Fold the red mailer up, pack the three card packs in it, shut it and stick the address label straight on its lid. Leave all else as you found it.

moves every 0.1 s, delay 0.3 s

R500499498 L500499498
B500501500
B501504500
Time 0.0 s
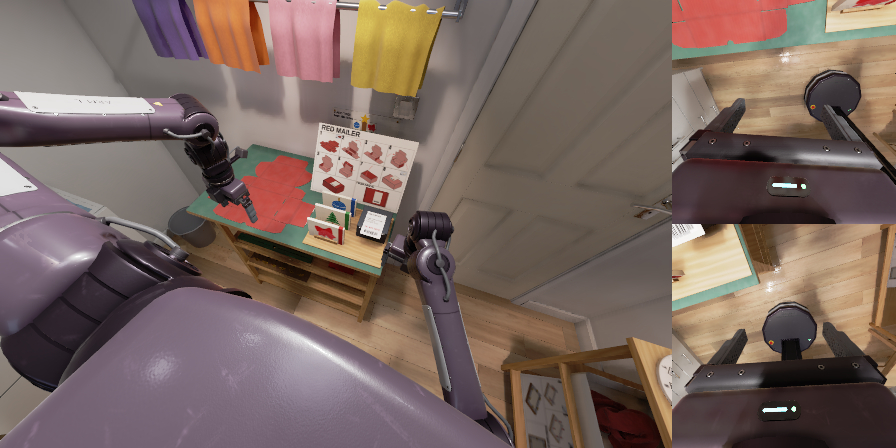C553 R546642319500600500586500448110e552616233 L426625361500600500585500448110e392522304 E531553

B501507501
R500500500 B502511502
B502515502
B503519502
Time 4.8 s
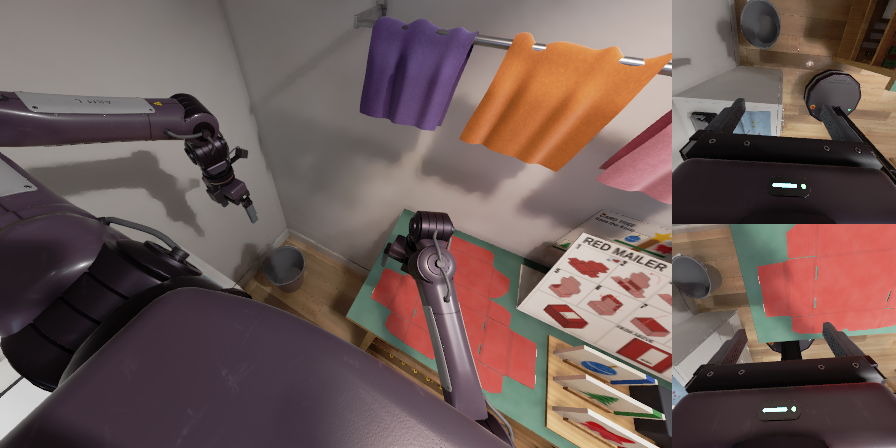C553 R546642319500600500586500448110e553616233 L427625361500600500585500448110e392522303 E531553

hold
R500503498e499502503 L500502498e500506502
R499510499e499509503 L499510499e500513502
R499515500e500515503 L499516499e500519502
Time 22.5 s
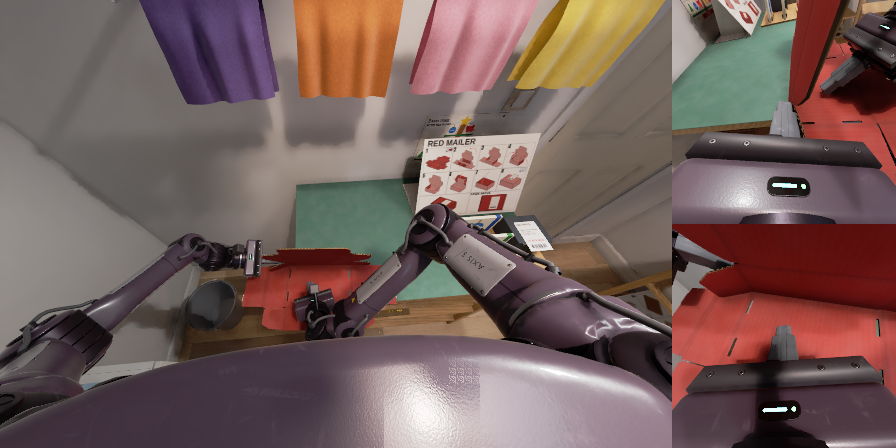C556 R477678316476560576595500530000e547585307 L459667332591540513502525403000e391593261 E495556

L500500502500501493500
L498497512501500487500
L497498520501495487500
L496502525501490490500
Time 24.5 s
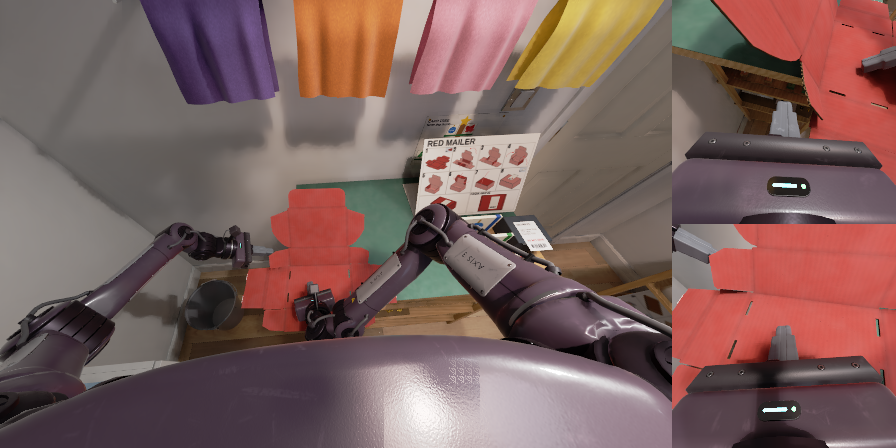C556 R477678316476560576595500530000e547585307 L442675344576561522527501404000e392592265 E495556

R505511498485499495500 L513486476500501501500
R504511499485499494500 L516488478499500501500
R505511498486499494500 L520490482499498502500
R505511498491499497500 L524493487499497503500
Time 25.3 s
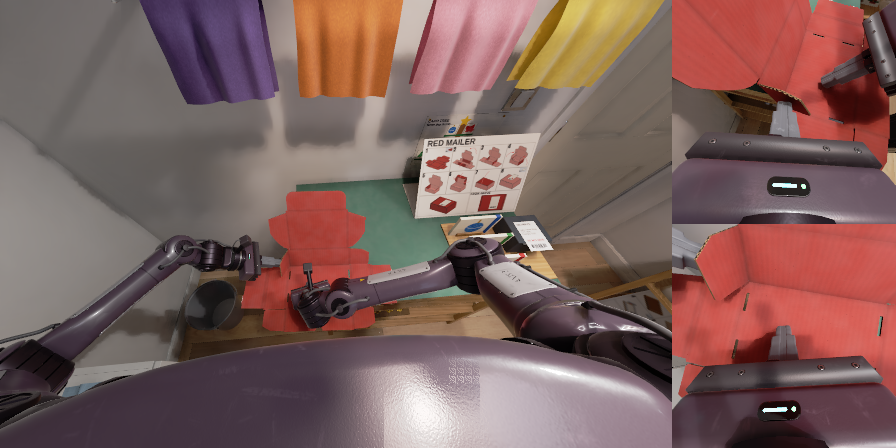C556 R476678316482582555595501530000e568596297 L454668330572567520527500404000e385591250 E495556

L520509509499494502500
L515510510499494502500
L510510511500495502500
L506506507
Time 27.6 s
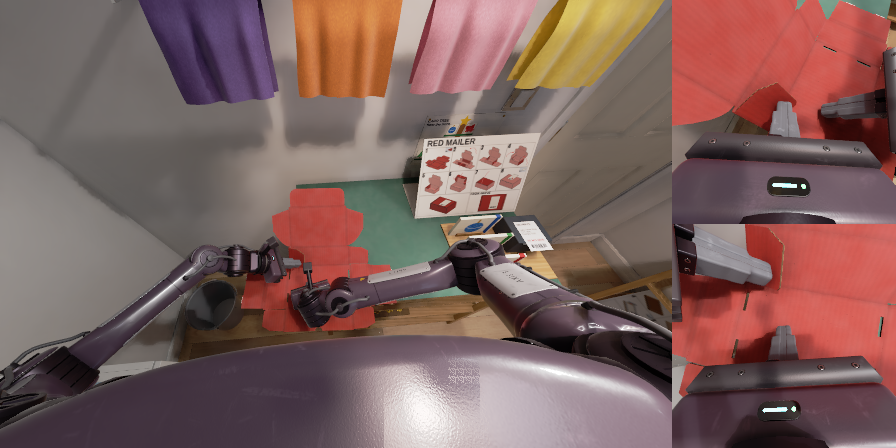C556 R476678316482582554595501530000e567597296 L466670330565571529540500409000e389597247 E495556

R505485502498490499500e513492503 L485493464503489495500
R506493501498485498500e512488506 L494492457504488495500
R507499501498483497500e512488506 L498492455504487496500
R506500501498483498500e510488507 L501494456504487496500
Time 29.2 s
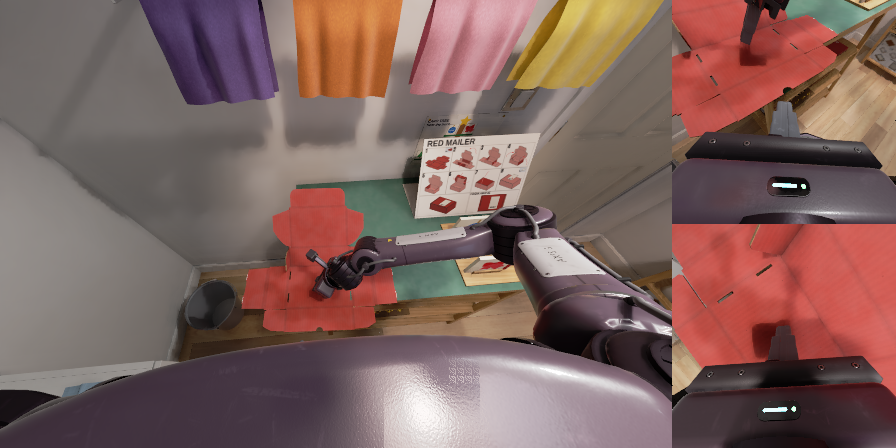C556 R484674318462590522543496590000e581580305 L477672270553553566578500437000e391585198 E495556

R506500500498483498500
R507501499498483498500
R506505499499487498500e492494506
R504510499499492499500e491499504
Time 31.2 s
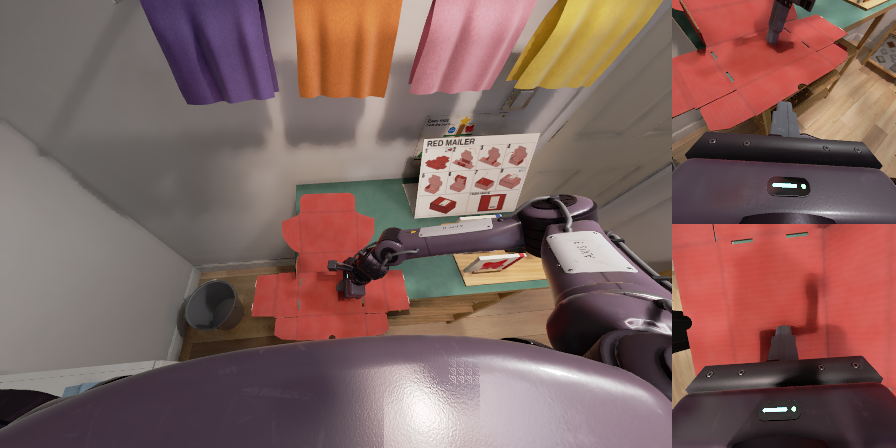C556 R501679312460592500497499600000e591573304 L478673268553552567579500438000e392585197 E495556

L503518504
L505535509500499500500
L507532515
L508520518
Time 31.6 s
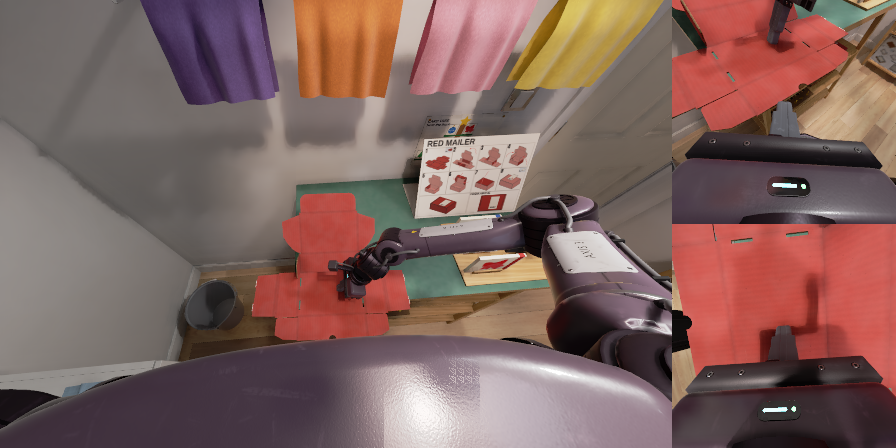C556 R501679312461592500497499600000e591573304 L478673269553552567579500438000e392585197 E495556

L507504517
L505488513
L503476510500501501500
L502469512500503501500
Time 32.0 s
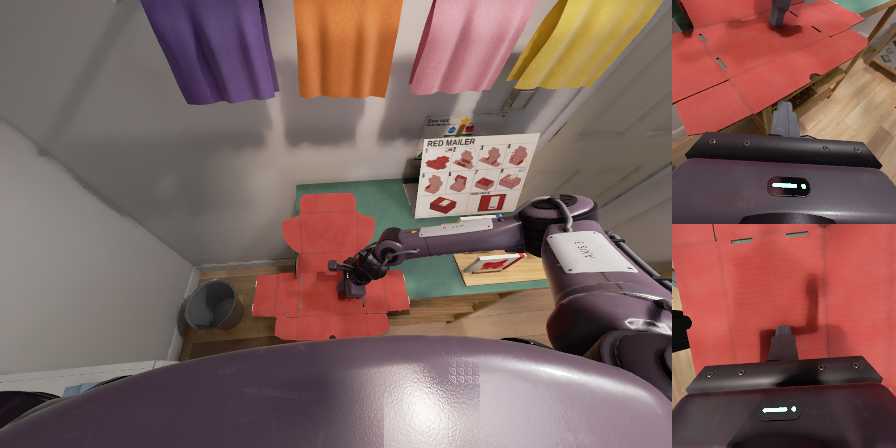C556 R501679312461592500497499600000e591573304 L481686275552552568579500439000e400595199 E495556

R505508494 L501467517500507500500
L500470521499510501500
L498476526499512502500
L497481529498512503500
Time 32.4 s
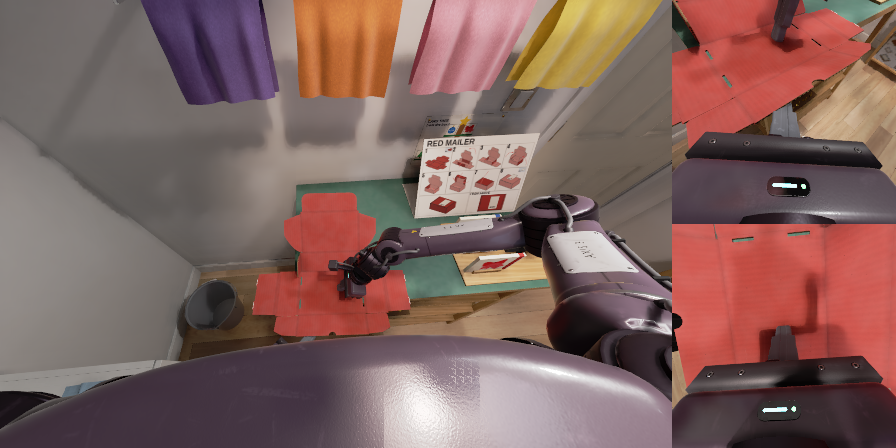C556 R501679313461592500497498600000e591573304 L482678279553553566578500437000e396593201 E495556

L496488529498511503500
L496495527498510504500
L496501525498509505500
L497503523498508504500
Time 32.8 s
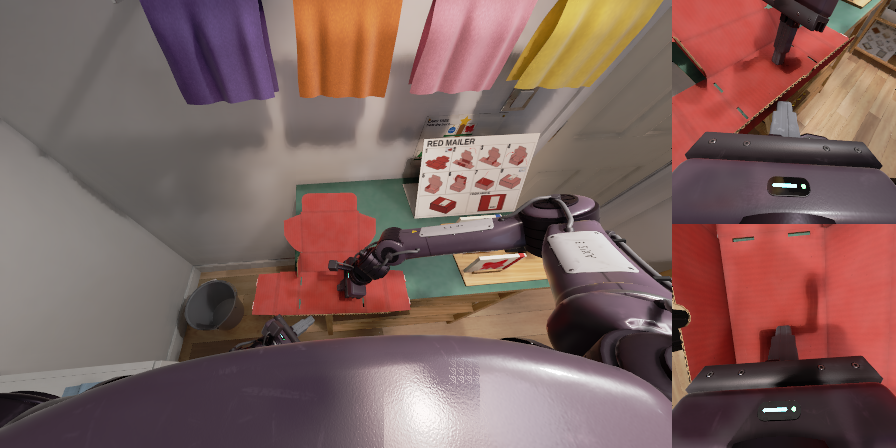C556 R501679313461592500497499600000e591573304 L481669288562557554566500425000e388590210 E495556

L497502515499504502500
L498500507500501501500
hold
hold
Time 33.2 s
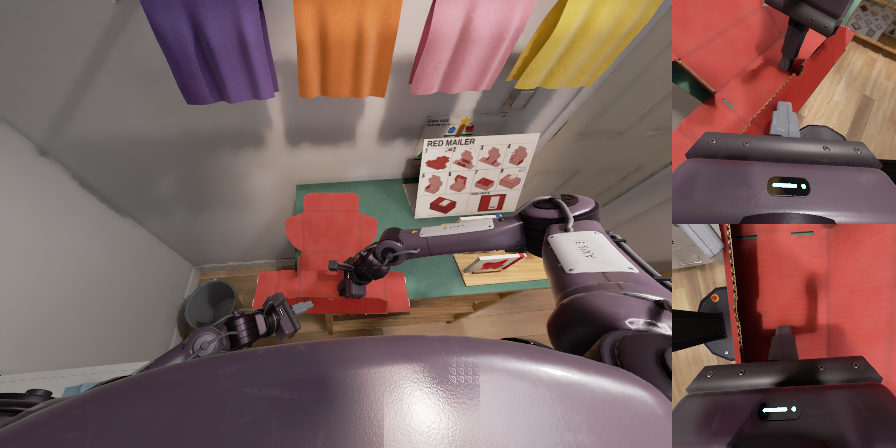C556 R501679313461592500497498600000e591573304 L479669298565563542554500416000e386593221 E495556

L496495485501503501500
L491492469501506501500
L483500463500506500500
L477509467500505500500
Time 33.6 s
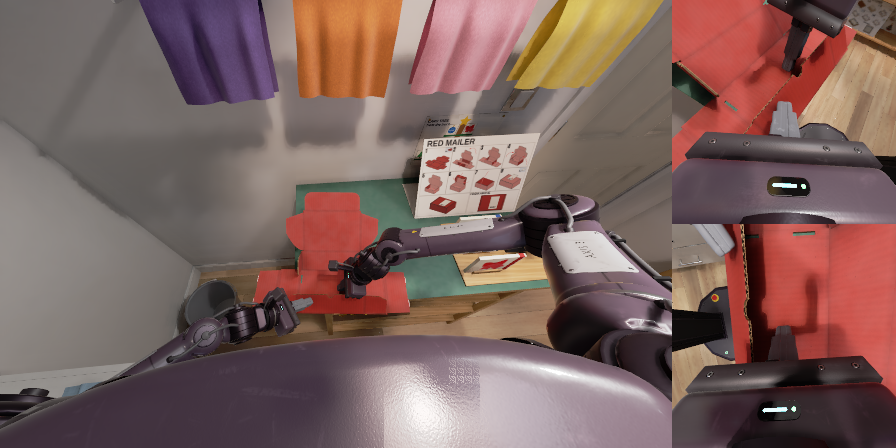C556 R501679313461592500497498600000e591573303 L479669300565564540553499415000e386593222 E495556

L469513476501505500500
L463513486500504500500
L465508501500503500500
L472502514500504500500
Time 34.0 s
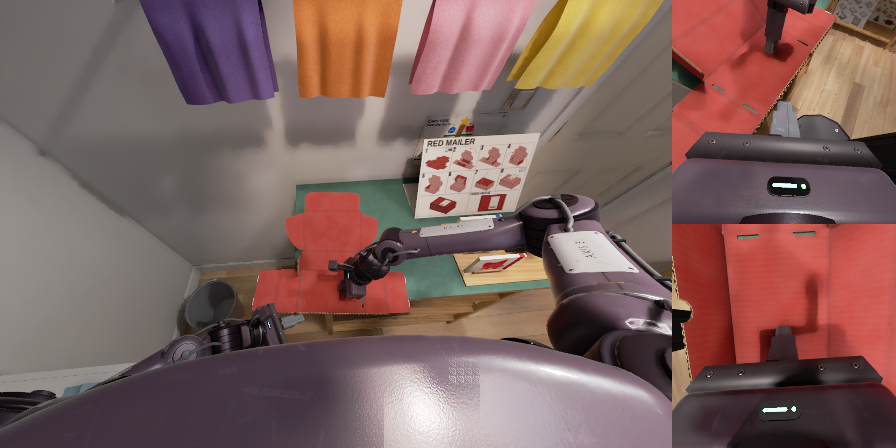C556 R502679312462592500497499600000e591573303 L472669286568564535546500411000e379582219 E495556

L486495523500507500500
L501491526500509501500
L511490525500511501500
L518490522500513501500
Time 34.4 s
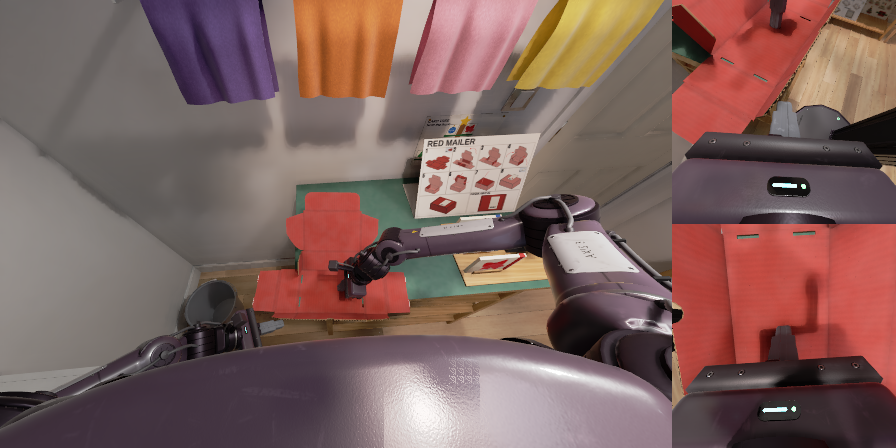C556 R502679312462592500497499600000e591573303 L457673286571564531540500408000e375575221 E495556

L524492517500514503500
L528496511499514504500
L530500504499513504500
L529503498500512504500
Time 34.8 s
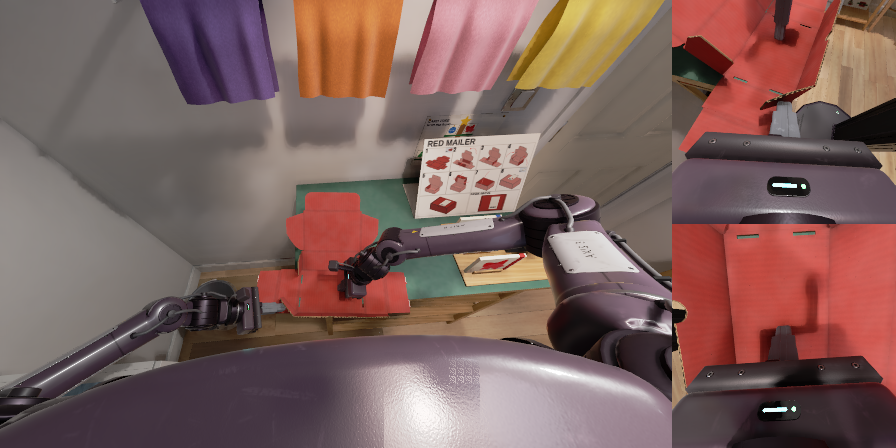C556 R502679312462592500497499600000e591573303 L460669297574564519524500403000e377582229 E495556

L526505492500509504500
L522508488500506503500
L517509486500503502500
L512508486500501502500
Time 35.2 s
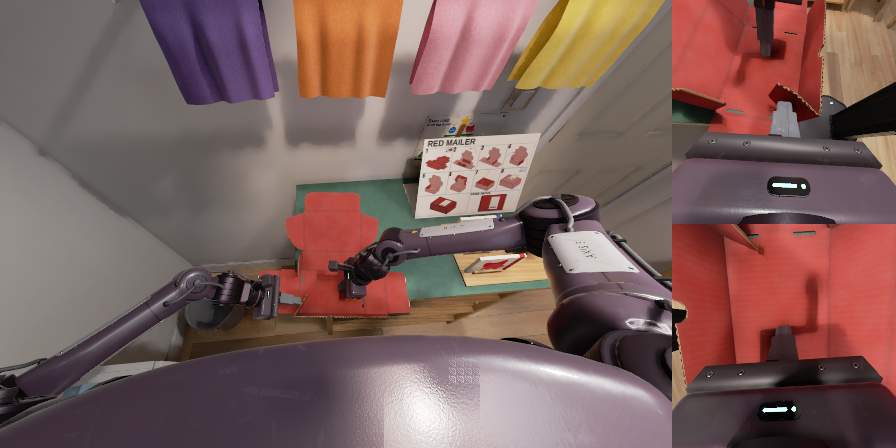C556 R502679312462592500497499600000e591573303 L472669299572569504504500400000e384592240 E495556

L507505490
hold
hold
hold
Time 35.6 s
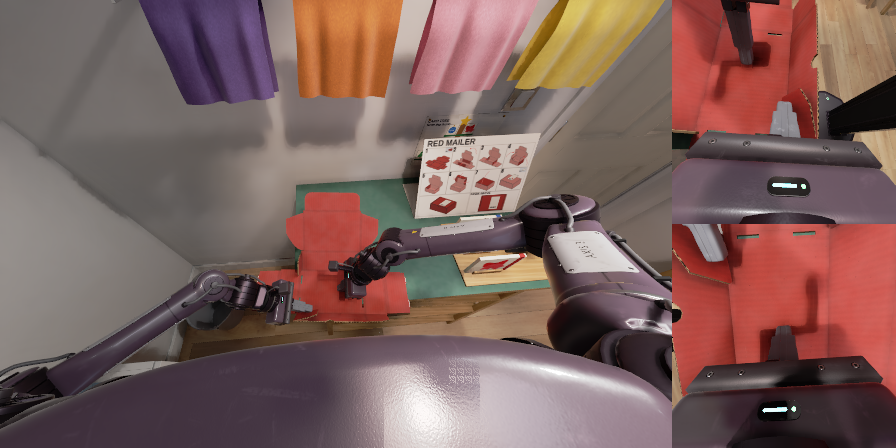C556 R502679312462592500497499600000e591573303 L479673294570572499498500400000e387595241 E495556

hold
L501499501
L500493507500500503500
L499486513500500506500
L502480512500500508500
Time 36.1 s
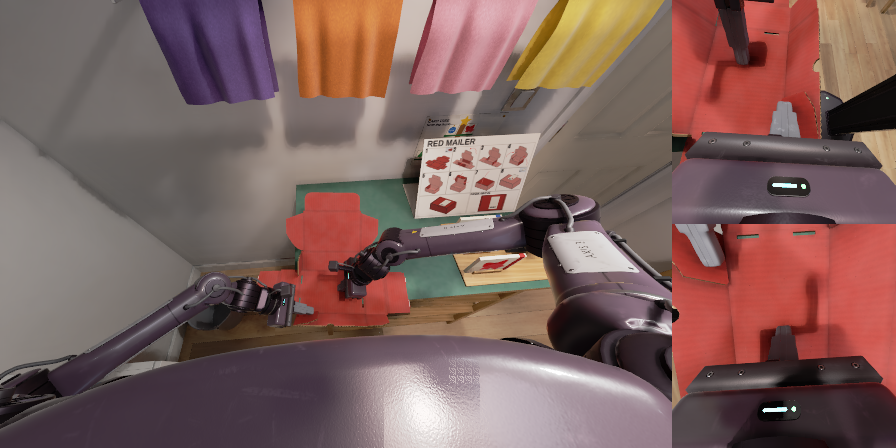C556 R502679312462592500497499600000e591573303 L480673293570572499498500400000e387596241 E495556

L506476507500500509500
L509474502501500510500
L510476499501500510500
L507485499500500506500
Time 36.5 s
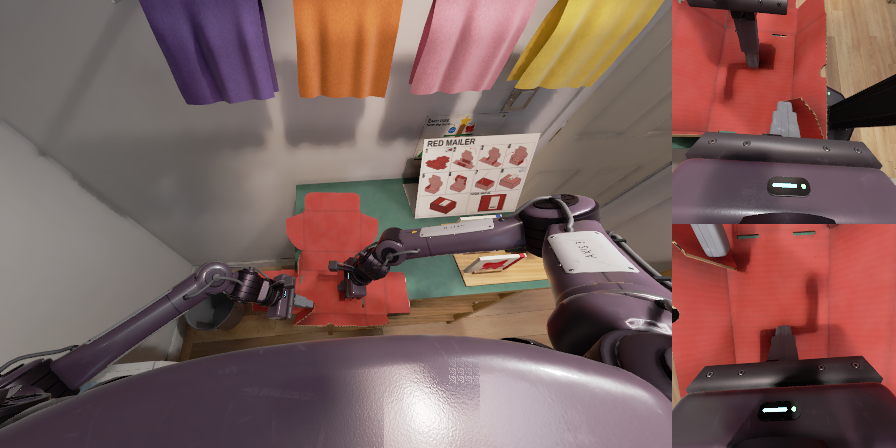C556 R502679312462592500497499600000e591573303 L480668297564577499498500400000e387595245 E495556

hold
L500499499500500501500
hold
hold
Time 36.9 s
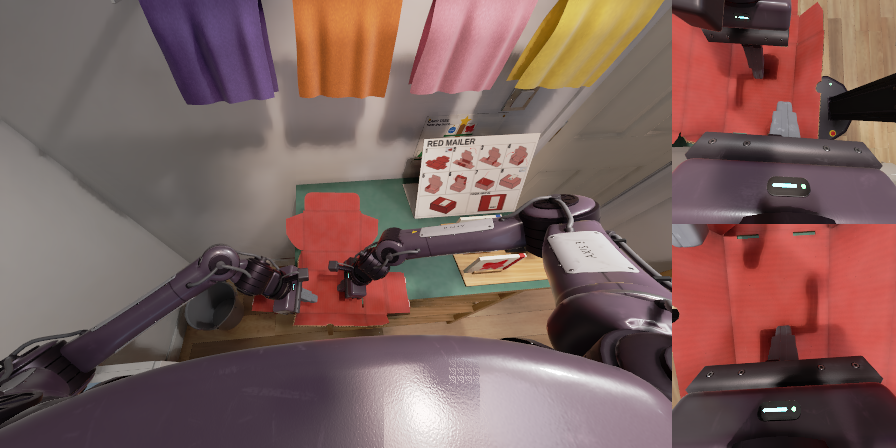C556 R501679312461592500497499600000e590573303 L483658298554584500499501400000e389596250 E495556

hold
L502500496500500502540
L503500493500500503540
L504499491500500504540
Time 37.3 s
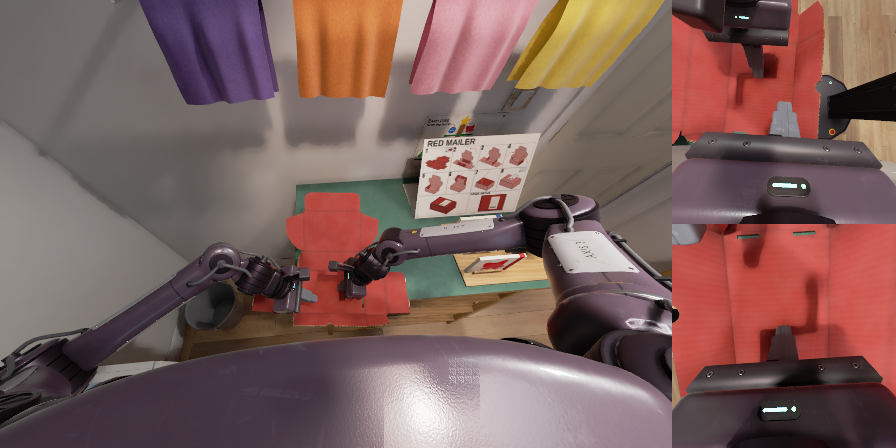C556 R502679312462592500497499600000e591573303 L483658298553585500499501400000e389596251 E495556

L503500491500500505540
L503500492500500505540
L504500491500500505540
L504500491500500505540
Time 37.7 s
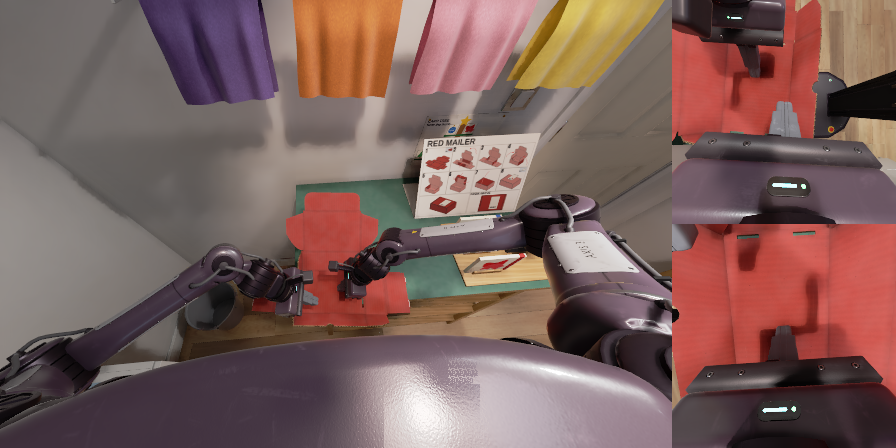C556 R502679312462592500497499600000e591573303 L484658296549587500499501400006e390597251 E495556

L503500492500500504531
L503500492500500504500e505501509
Re496501502 L503502492500500504500e504500511
L502515495500500503500e504502503
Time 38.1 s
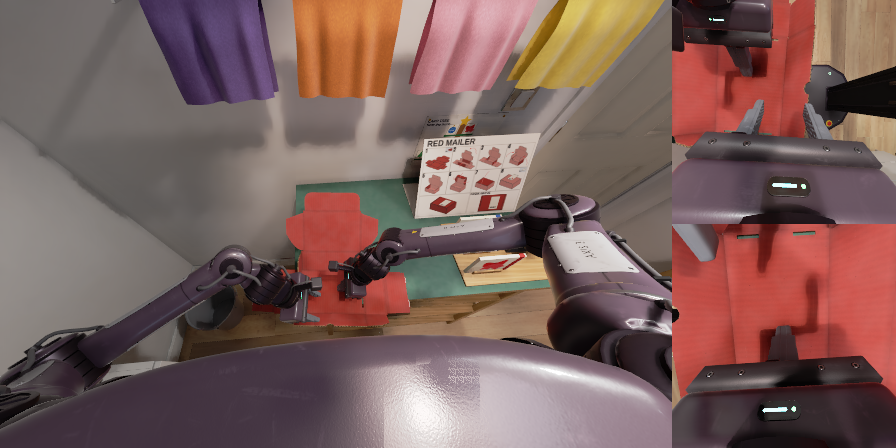C556 R501679312462592500497499600000e591573303 L485658292543590500499501400063e393598253 E495556

L501528500
L500525508
L500514517
L501505522
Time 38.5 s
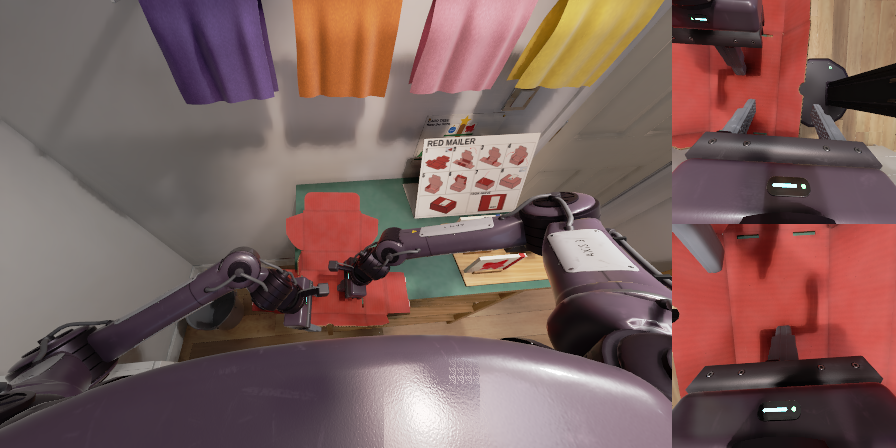C556 R501679312462592500497499600000e590572304 L486661290538593500499501400080e394599255 E495556

L501503525
L501511521
L500518515
L500520507
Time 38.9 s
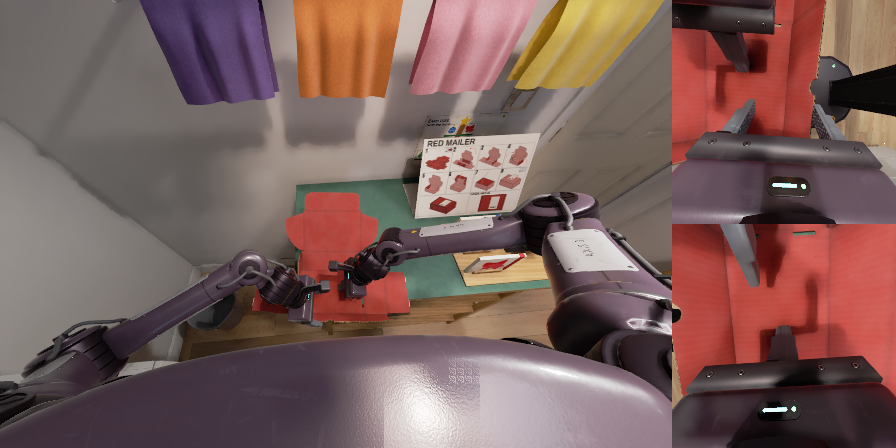C556 R502679312462592500497498600000e590572304 L487668296538593499498500400080e397600258 E495556

L500518502
L500516501
R505505493 L500513501
R507490492498500500500 L500508501
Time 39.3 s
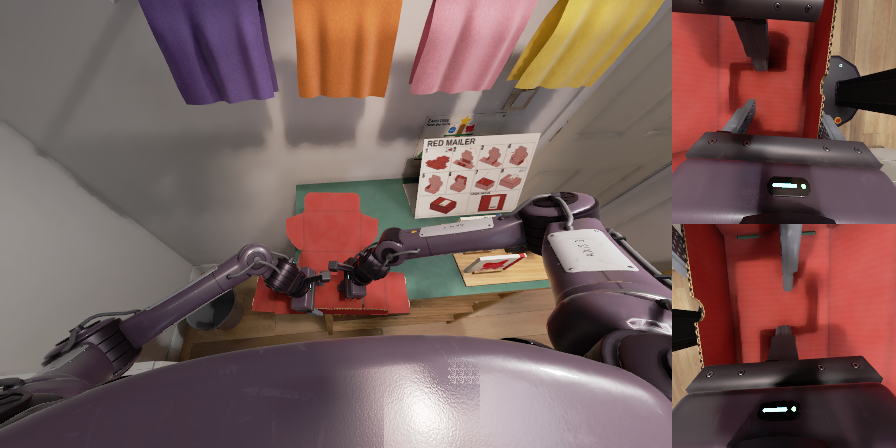C556 R501679312462592500497499600000e590572303 L487675302538593499498500400081e400602259 E495556

R512473491498501502500 L500508501
R522465492500503508500
R534470485500504512500
R539474479500505514500
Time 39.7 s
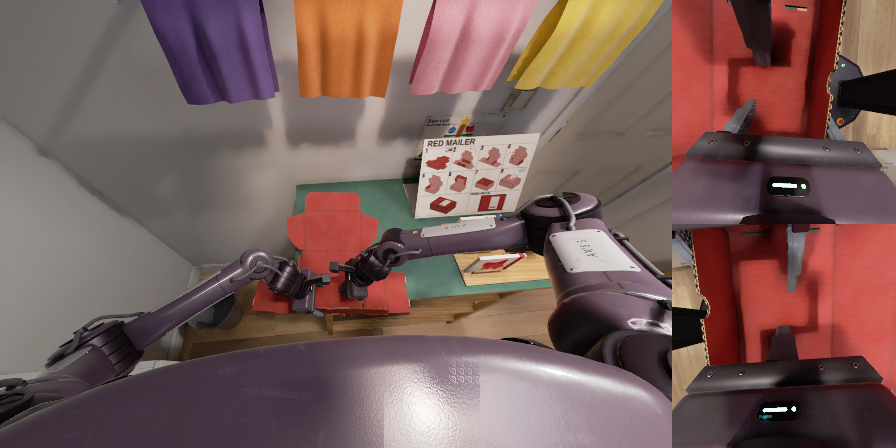C556 R503677310462592499497500600000e592571304 L487679303538592500498501400080e401602259 E495556

R538477476500504515500
R535482470500504515500
R532489465500504515500
R526501467501503514500 L500507499
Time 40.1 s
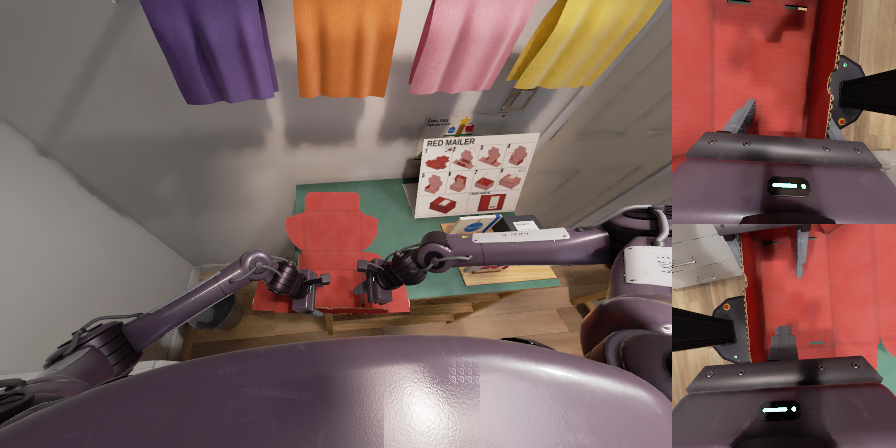C556 R515664304448586502503500600000e612563288 L486679304538592501499502400080e400602259 E495556

R520514474501502513500
R512526489501501510500
R505531504501499506500
R500522518500497503500
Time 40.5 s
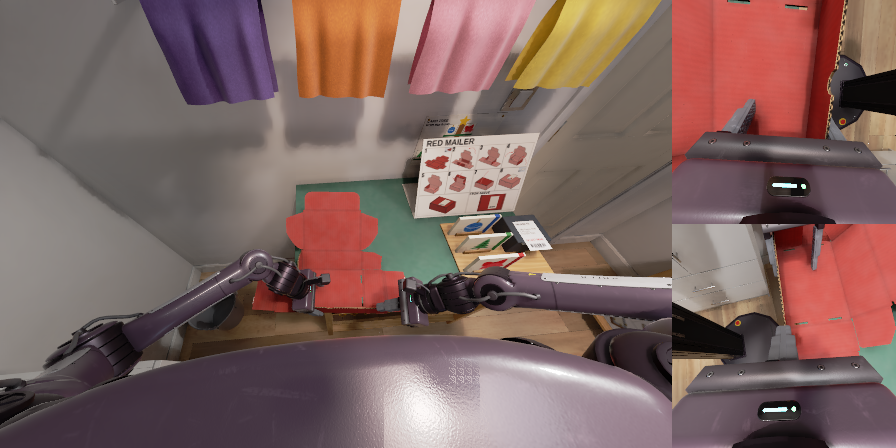C556 R529659291431572505508500600000e625555265 L486679304538592502499503400080e400602260 E495556

R497510527500495501500
R492505528500493500500
R485504525500493498500
R478504520500492497500
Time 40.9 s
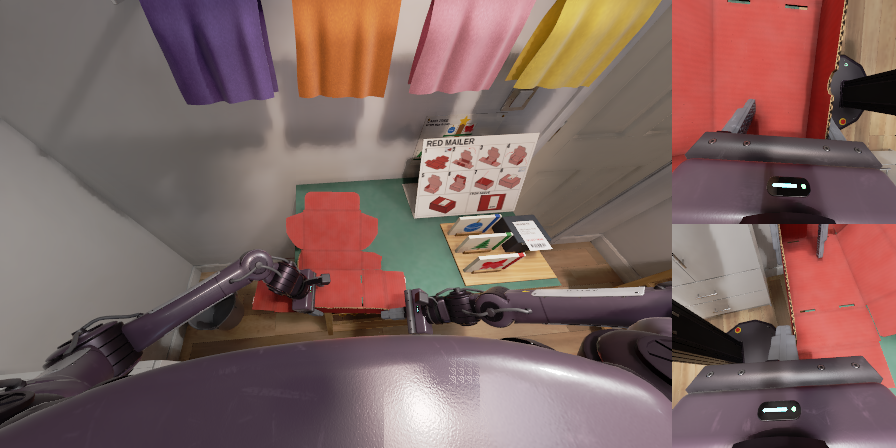C556 R532670291424564505506500600000e622561269 L486679304538593502499503400080e400602259 E495556

R474504514500491496500
R472503507500492495500
R472502500501492496500
R474502493501492497500
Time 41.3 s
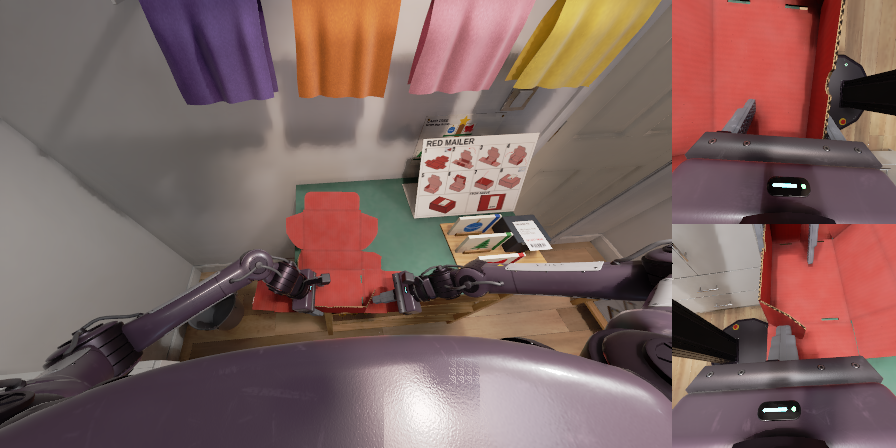C556 R526672302424565496495500600000e617566279 L486679304538593502499503400080e400602259 E495556

R477502488501494497500e486505515
R482501484500495497500e489503512
R487501484500496498500
R493501490
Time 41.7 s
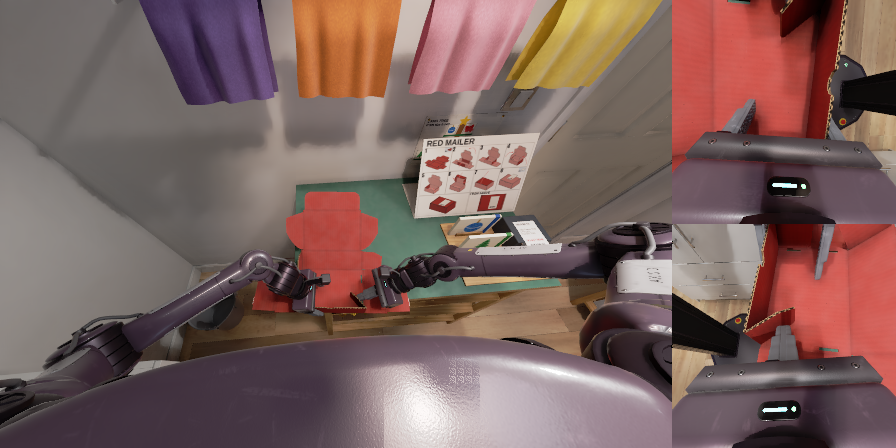C556 R515674303430570487482500598000e610569288 L486679304538593502499503400080e400602259 E495556

R498500494500499500500
hold
R498500495
hold
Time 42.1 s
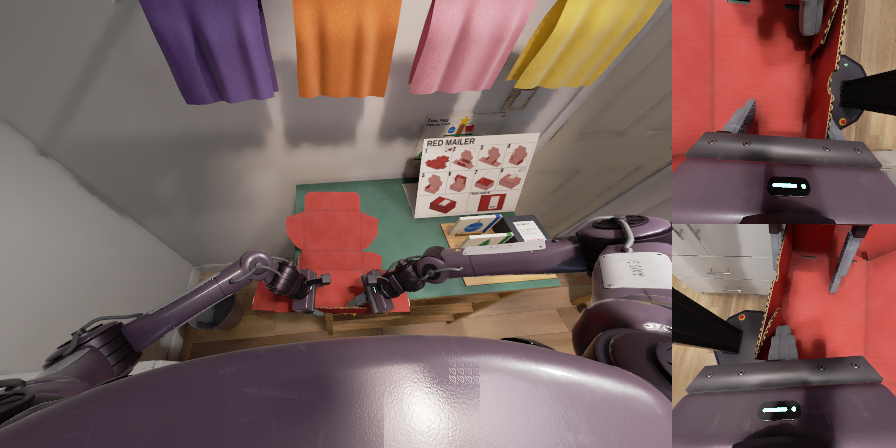C556 R509674298433572484477500597000e607570291 L486679304538593502499503400080e400602259 E495556

hold
R510497505499503502500
R523494514498508504500
R535492519499513505500
R541493519499515504500
R541494525500514503500
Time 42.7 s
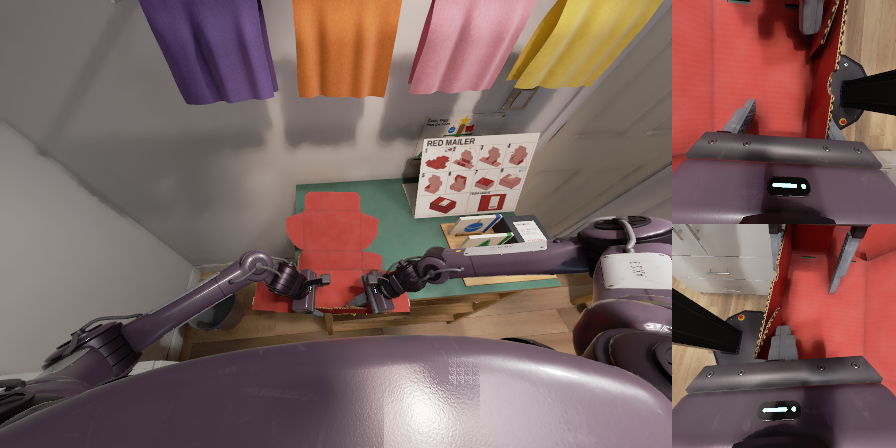C556 R511673298432572485478499598000e608569290 L487679304538592502499503400080e400602259 E495556

R537496533500513503500
R534499539500513503500e505494493
R531501542500512502500e501497499
R524504545500510501500e496503506
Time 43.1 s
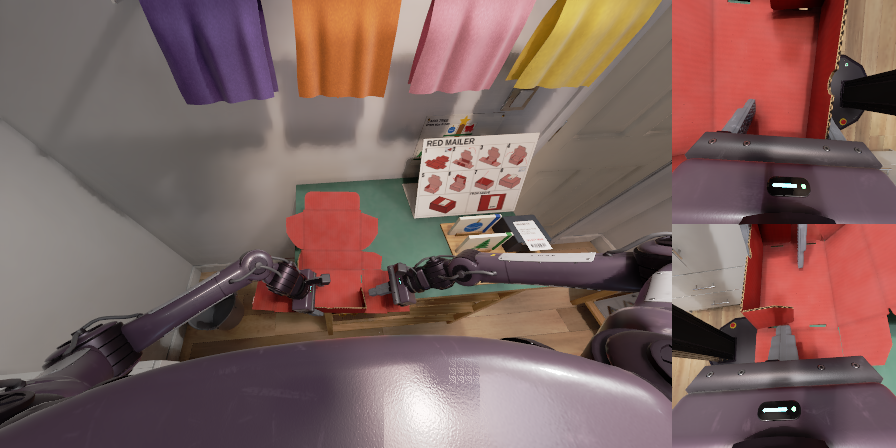C556 R527670308426567499499500600000e617564279 L486679304538592502499503400080e399602259 E495556

R515507547500508501500e490510514
R502511545501505501500
R491512538501503500500
R480508514
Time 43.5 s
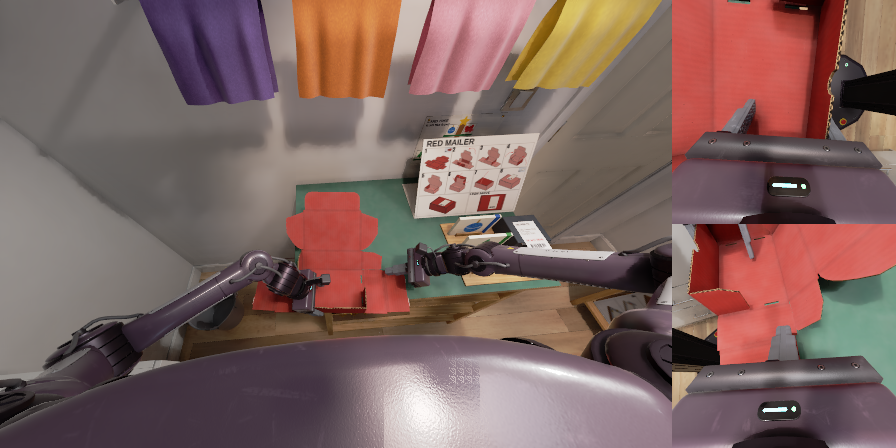C556 R541671327425565512517500599000e618564278 L486679304538593502499503400080e400602259 E495556

R475501490
R481492477500501500500
R489484475
R487483477500501499500
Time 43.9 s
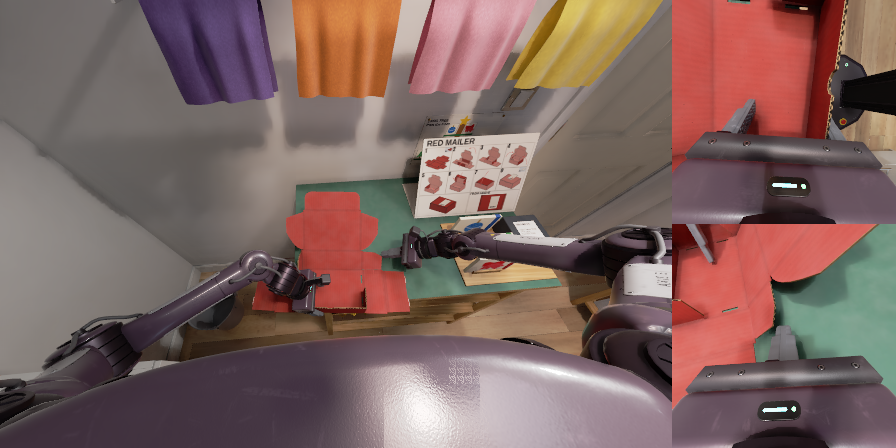C556 R538675341425564516522500598000e611569285 L486679304538593502499503400080e400602259 E495556

R482485482500501498500
R476489486499502498500
R473493491499504497500e496499507
R471499495499504496500e491504512
